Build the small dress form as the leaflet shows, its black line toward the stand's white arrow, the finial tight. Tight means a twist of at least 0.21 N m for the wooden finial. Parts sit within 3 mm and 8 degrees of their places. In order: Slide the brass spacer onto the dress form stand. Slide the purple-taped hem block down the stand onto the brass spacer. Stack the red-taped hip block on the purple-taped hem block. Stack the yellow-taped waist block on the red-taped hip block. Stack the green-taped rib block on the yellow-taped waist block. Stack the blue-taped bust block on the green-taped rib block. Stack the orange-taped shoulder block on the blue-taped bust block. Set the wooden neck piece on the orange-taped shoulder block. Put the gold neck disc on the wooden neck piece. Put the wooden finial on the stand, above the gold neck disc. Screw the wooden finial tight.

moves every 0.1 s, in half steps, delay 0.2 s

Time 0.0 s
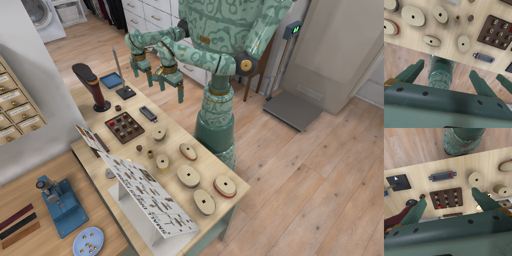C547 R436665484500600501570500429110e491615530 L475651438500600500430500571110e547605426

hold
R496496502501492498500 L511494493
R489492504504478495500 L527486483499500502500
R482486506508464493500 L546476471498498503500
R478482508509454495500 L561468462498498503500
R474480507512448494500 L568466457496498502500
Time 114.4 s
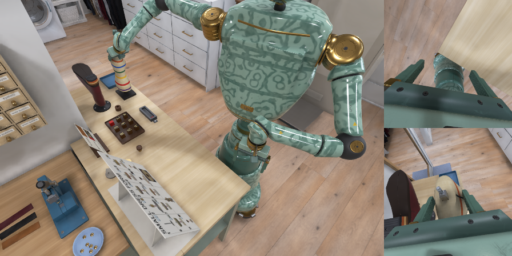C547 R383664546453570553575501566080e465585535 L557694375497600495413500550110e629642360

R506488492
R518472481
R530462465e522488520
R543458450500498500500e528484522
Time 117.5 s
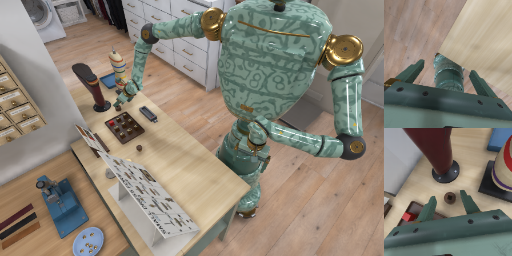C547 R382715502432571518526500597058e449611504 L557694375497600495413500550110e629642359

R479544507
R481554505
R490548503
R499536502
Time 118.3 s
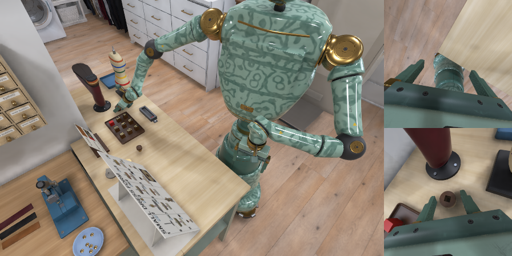C547 R379728503432571518526500597058e453627495 L557694375497600495413500550110e629642359

R502498501500500500460
R499498502500500500460
R500498500500500500460
R502500501500500500490
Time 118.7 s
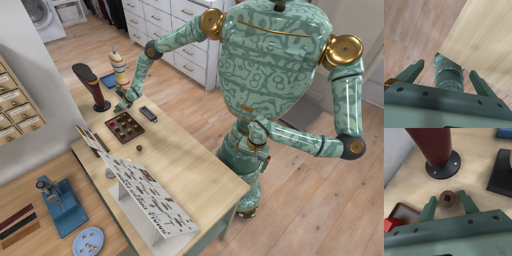C547 R379728503432571518526500597040e453627495 L557694375497600495413500550110e629642359

R500496500500500500490
R499480502500500500490
R500456503
R506430502
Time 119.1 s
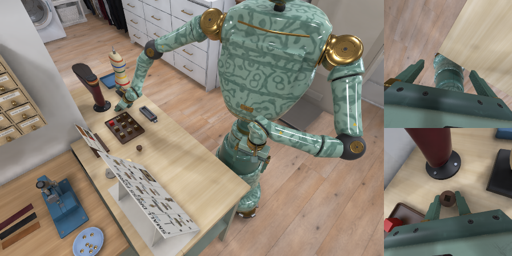C547 R379727503432571518526500597035e452625496 L557694375497600495413500550110e629642359

R513410503498498499500
R519398508498496496500
R524394511498496496500
R524394514498498496500
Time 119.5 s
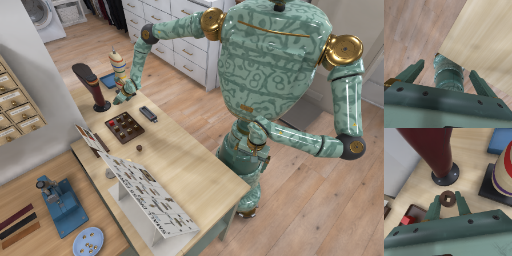C547 R381712504432571518525500597035e449612504 L557694375497600495413500550110e629642359

R522394517500498497500
R521394522
R521394525e559446577
R519394528
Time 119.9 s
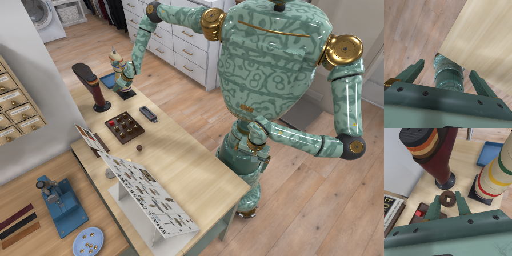C547 R386687508434573516524500597035e458591527 L557694375497600495413500550110e629642359

R518394532499502502500
R516396538500504503500
R515398545500506503500e560450540
R514404557502510504500e561454536
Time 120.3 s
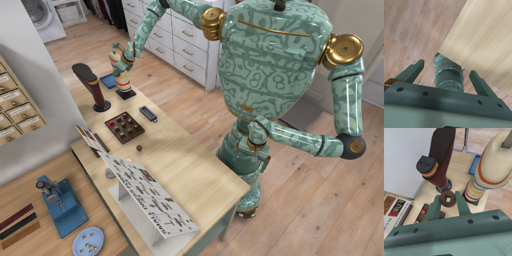C547 R390665514433572517525500597035e471580540 L557694375497600495413500550110e629642360

R512414568502512507500
R511448580502514504500
R511484586500516503500
R507512572500516500500e515504510
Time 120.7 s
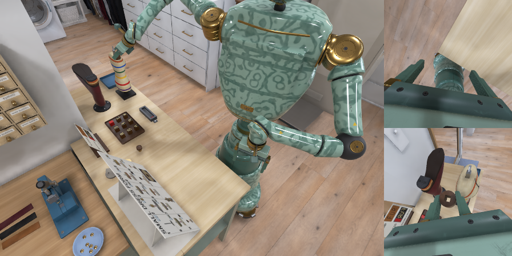C547 R393649526432570522532500595035e481572545 L557694375497600495413500550110e629642360

R503524548501512498500
R501518524
R502506507500502500500
hold
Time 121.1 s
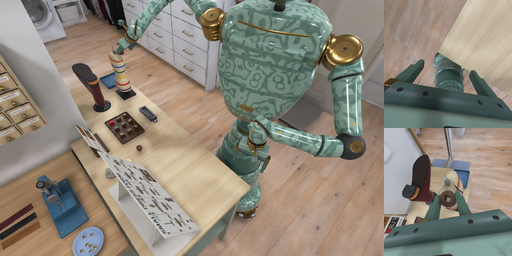C547 R394651539435570529541500591035e484572547 L557694375497600495413500550110e629642359

hold
R497474500
R492448504
R477432510
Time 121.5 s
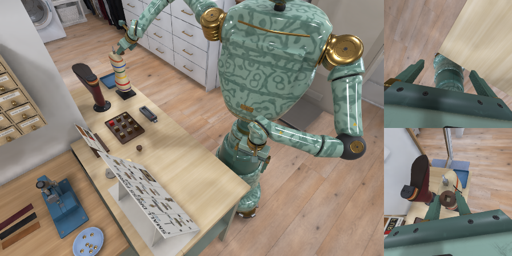C547 R394650539435570529541500591035e485571547 L557694375497600495413500550110e629642359

R461434517e494476488
R453460521
R453492521
R466516514
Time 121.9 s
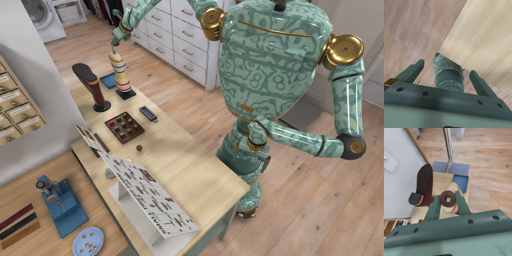C547 R387638543435570529541500591035e484565545 L557694375497600495413500550110e629642360

R484526508
R496528502
R502528501
R500530500
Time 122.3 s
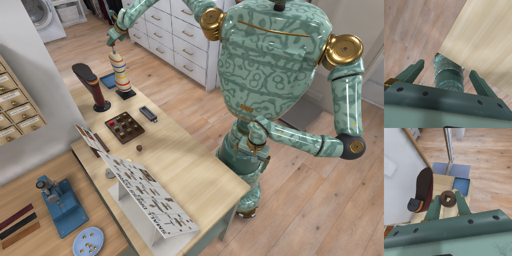C547 R382642545435570529541500591035e480568543 L557694375497600495413500550110e629642360

R500530500
R500530500e493520502
R503530500
R503530500
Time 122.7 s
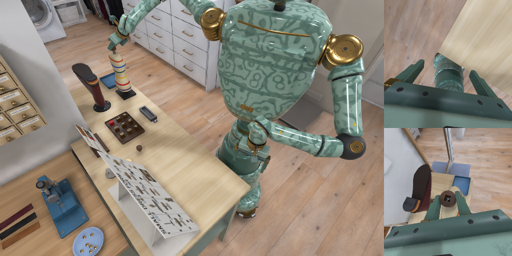C547 R382649545435570529541500591035e478572543 L557694375497600495413500550110e629642360

R500526500
R500514500
hold
hold
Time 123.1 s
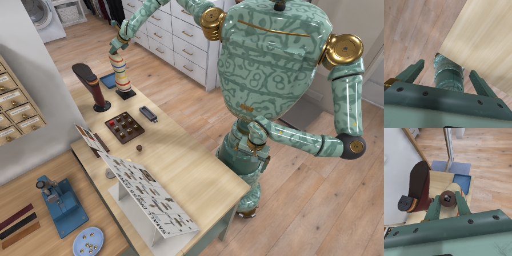C547 R382654545435570529541500591035e476575543 L557694375497600495413500550110e629642360

R500500500
R500500500500500500516
hold
hold
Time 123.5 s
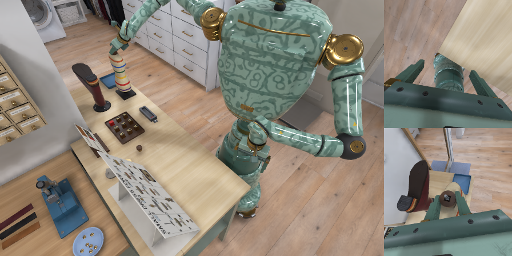C547 R382654545435570529541500591037e476575543 L557694375497600495413500550110e629642360

hold
R504496498
R516480492
R534462483500498500500
R550456463498492499500e545472520
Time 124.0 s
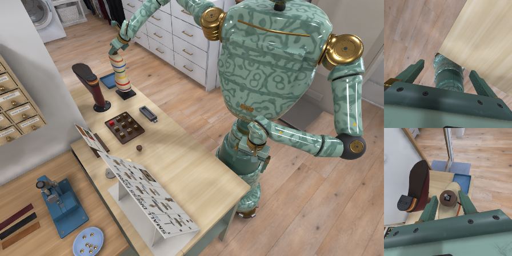C547 R383653544435570529541500591051e477574543 L557694375497600495413500550110e629642360

R556466440498486499506
R545498418498478499500
R529530403500476497506
R517550396500476497500e474532494
